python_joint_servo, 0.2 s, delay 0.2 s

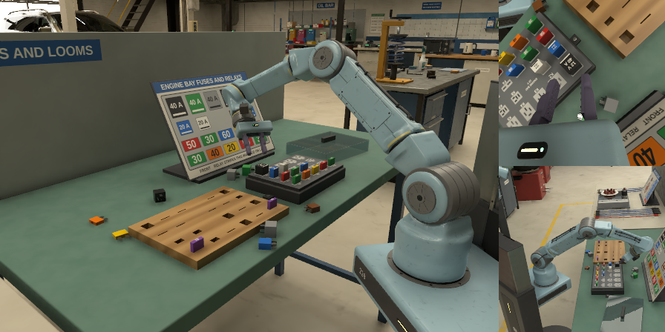R joints 70 50 24 71 -37 125 -9, 385 -394 102, -8 71 -70, 99 12 0, 35. Torso joints 482. Base. Camera 576 676 429, -16 -93 -33, -99 17 0
arm.servo_j([1.216, 0.871, 0.420, 1.232, -0.649, 2.187, -0.159])
arm.gripper.move(0.035)
torso.move(0.482)
base.move(0.000, 0.000, 0.000)

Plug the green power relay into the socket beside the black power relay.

arm.servo_j([1.274, 0.734, 0.259, 1.442, -0.056, 1.594, 0.436])
